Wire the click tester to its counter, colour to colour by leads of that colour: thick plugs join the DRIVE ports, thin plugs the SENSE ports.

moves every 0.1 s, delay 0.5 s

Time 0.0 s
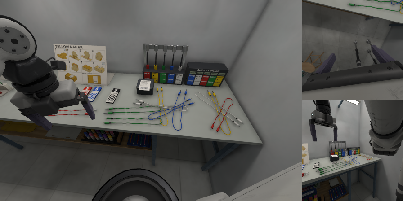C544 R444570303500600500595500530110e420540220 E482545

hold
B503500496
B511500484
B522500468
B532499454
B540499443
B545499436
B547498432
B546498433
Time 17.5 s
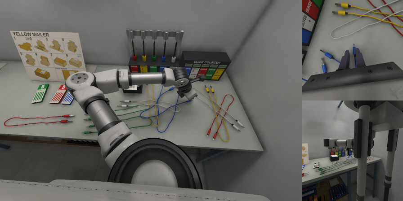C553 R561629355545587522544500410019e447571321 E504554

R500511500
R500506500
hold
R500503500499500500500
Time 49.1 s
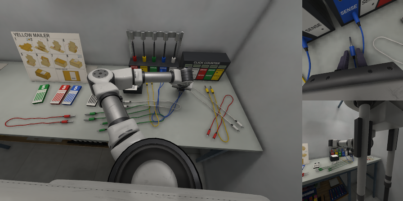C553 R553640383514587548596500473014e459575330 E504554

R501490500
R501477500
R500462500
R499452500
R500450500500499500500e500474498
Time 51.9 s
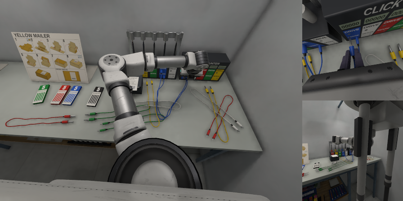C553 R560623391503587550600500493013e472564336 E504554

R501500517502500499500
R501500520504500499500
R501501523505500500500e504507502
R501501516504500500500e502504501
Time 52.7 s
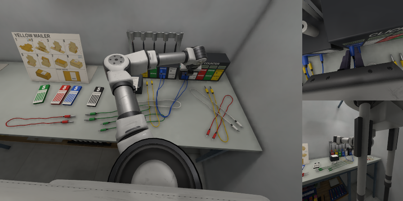C552 R561623401503587549600500494014e475566337 E504554

R500500505502500499500
R500500500500500499500
R500500498
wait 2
R500500499500500500510
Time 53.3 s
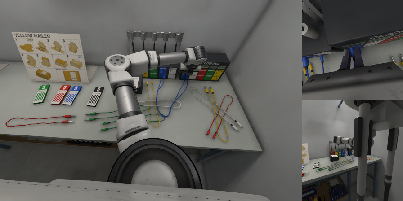C552 R561623401503587550600500493013e475566337 E504554

hold
hold
hold
hold
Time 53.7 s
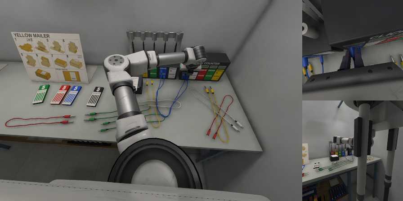C553 R561623400504586550600500493013e475566337 E504554

hold
R500498499
R499491495
R496482491499500501500
R486476487497500501500
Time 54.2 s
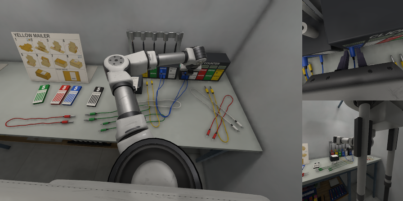C553 R561623400504586550600500493023e475566337 E504554

R474476486494500500497
R461485489491500500500e470494485
R453495494489500501500e469501484
R450501496489500501500e471504484
R450501497489500501500
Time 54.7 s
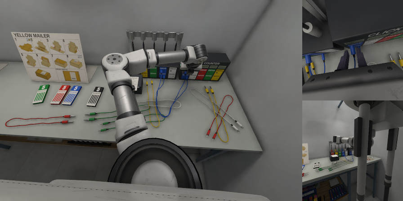C553 R560618397503587549600500493023e472561335 E504554

R449501497489500501500
R449501496488500501500
R449501496488500501500
R450502497489500501500
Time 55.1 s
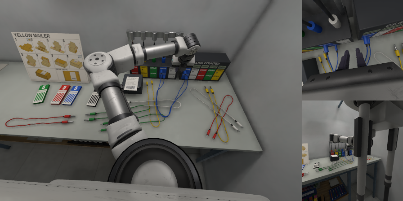C553 R542612393503593537600500493020e458560328 E504554

R455508497491500501500
R461514497493500501500
R473516498495500501500
R486514499
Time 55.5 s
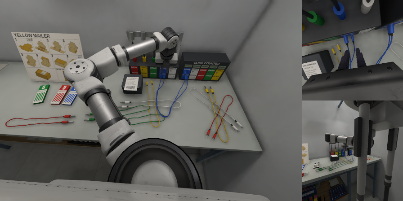C553 R520613392502598520600500493020e448561321 E504554

R495509499
R498504500
hold
R500500500
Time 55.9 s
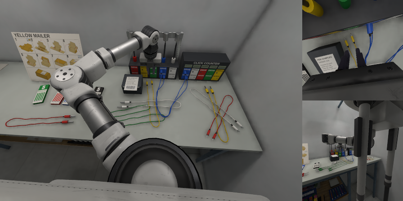C553 R501617391501600508600500493020e442564316 E504554

hold
hold
hold
R500510500
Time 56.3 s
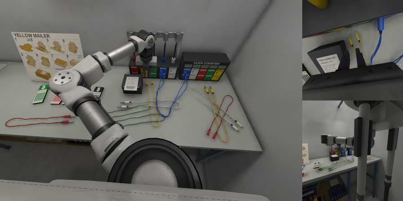C553 R499620390500600507600500493020e441565315 E504554

R500521500
R500528500
R501529500e499519500
R499528500
R497524499
R493514498
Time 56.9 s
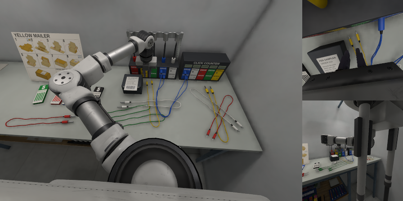C553 R499623390500600507600500493020e441567316 E504554

R490505497
R487500497
R482499495
R477499495
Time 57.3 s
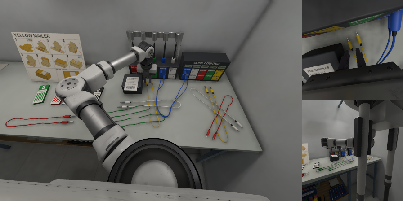C553 R498637390500600507600500493020e441574315 E504554

R473500495
R471500495
R471500495
R470501495
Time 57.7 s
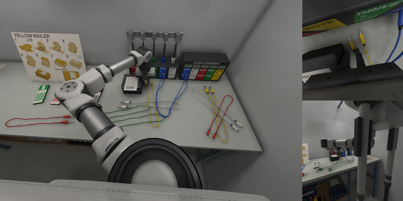C553 R495638389500600507600500492017e438574313 E504554

R471501495
R471501494
R470501494
R473500494
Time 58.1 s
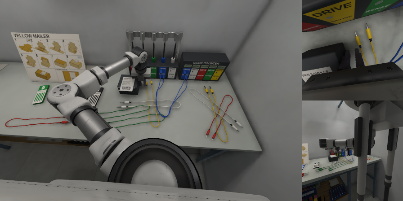C553 R488638387500600507600500492016e434574308 E504554

R476500495
R490498499502498499500
R503496503504498499500
R515492507508497499500
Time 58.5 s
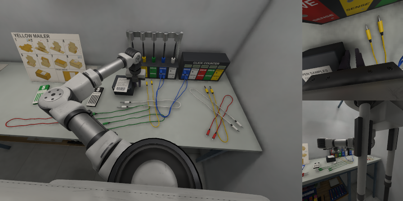C553 R480638385500600507600501492016e431574304 E504554

R525490510512496499500
R528491510515496499500
R526492510516495499500
R524492510516495499500
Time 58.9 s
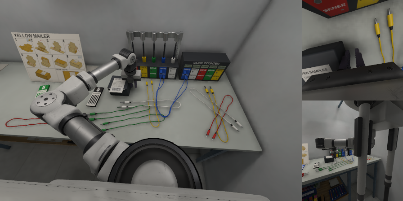C553 R477637384500600510600501493020e429573301 E504554

R524492509515496500500
R521493507512496500500
R516494506509497500500
R509496504506499500500e501505502
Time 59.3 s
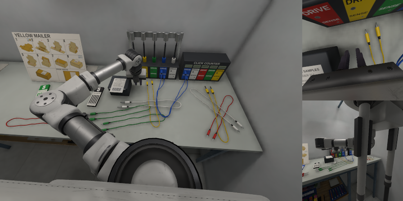C553 R488633389500595530600500499020e429573301 E504554

R504499502503499500500e501505500
Re500503500
hold
hold
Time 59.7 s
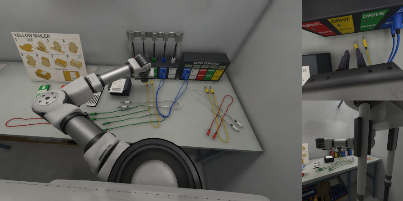C553 R497630392497588547600500505020e431574303 E504554

R500499500
hold
hold
hold
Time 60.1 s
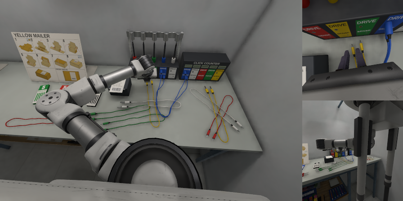C553 R498630393497587550600500506020e431575304 E504554

R499508502
R499516503500499500500
R499521502
R500522501
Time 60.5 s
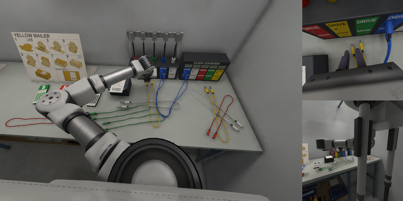C553 R498630393497587550600500506020e431575303 E504554

R500517501
R500512500
R500506500
hold
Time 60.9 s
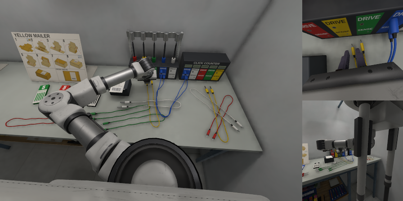C553 R497636393496587549600500507020e431578304 E504554

hold
R500501500500500500480
hold
hold
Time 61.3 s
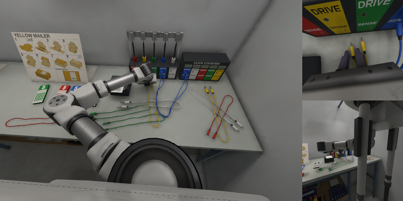C553 R497641394496587550600500507020e432580304 E504554

hold
hold
hold
hold
hold
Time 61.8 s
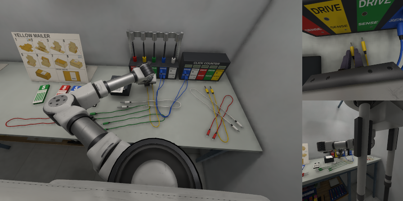C553 R497641394496587550600500507010e432580304 E504554

R501496491
R502490483
R501483480e492493489
R501477480e492490489
R500467485
R500458492
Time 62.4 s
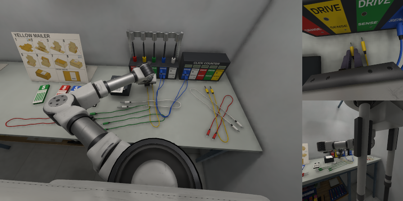C553 R497641392496587550600500507010e431580303 E504554

R499453499500502500500e499476497
R497457506500504500500e500480498
R492478520500508500500e501493501
R490501531500511500500e503507506
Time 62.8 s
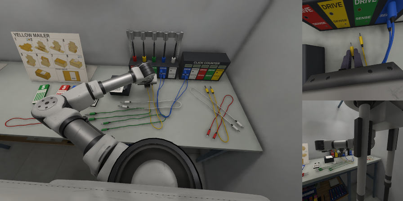C553 R498629384497587550600500507010e428574299 E504554

R493521526500508500500
R497530515
R500533509
R501532508
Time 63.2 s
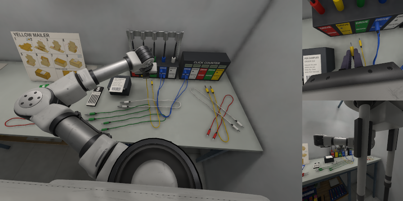C553 R496613388500587550600500500010e428567298 E504554

R501526506
R501518504
R500510502
R500505502
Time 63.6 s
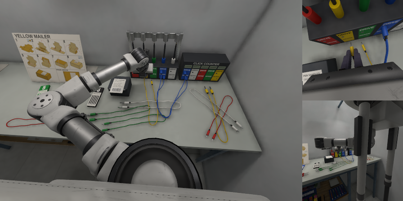C553 R494626396503587549600500493010e429575301 E504554

R500503501
hold
hold
hold
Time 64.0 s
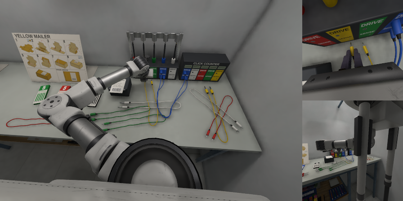C553 R495635398503587550600500493010e430579302 E504554

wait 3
R500501505
R499501509
R500501510
R500500510
R501500511501500500500
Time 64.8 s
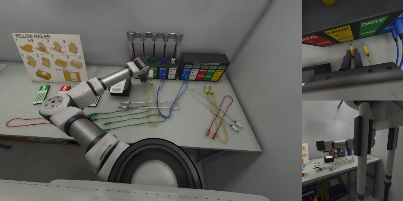C553 R495635398503587550600500493010e430579302 E504554

R501500514
R501500514502500500500
R501501516504500499500
R500501514
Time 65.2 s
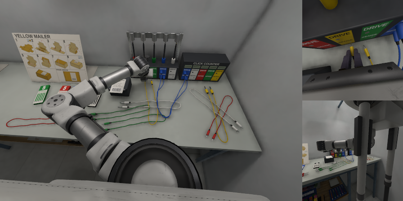C553 R495636401503587549600500493010e432579305 E504554

hold
hold
hold
R500500505502500500500
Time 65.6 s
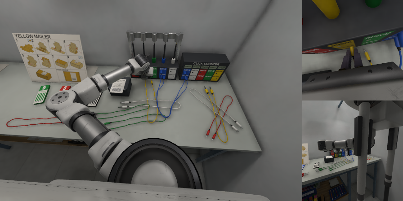C552 R495636405503587549600500493010e434579307 E504554

R500500500501500500500
R500500498500500500500
hold
R500500499
hold
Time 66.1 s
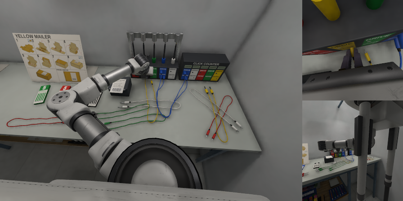C552 R495635405504587549600500493010e434579307 E504554

hold
R500500499500500500510
R500500499500500500509
hold
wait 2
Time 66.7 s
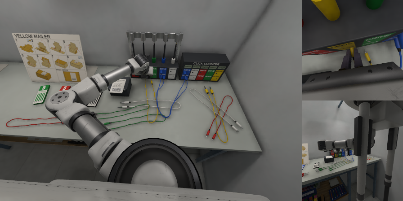C553 R495635405504587550600500493010e434579307 E504554

hold
R500494498
R499484495
R499471493e495487494
R499459490e495481495
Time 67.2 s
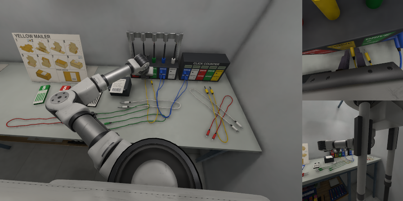C553 R495635405504587550600500493019e433579307 E504554

R503458488500497501500
R509466489500492501500
R515481491499488500500
R521500493499486499500
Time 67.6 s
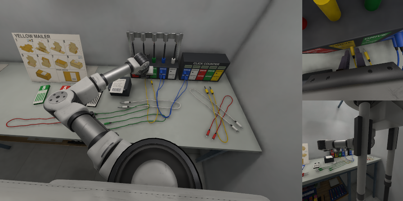C553 R495629403504587550600500493019e432576305 E504554

R520519495500488500500
R516535497500493500500
R510537498e506521508
R506529499
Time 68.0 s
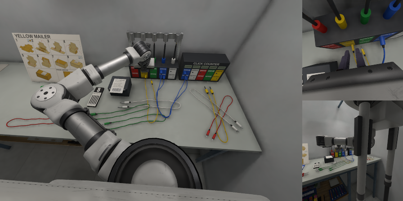C553 R497615399499586550600500501019e433567306 E504554

R504517499
R502508499
hold
hold
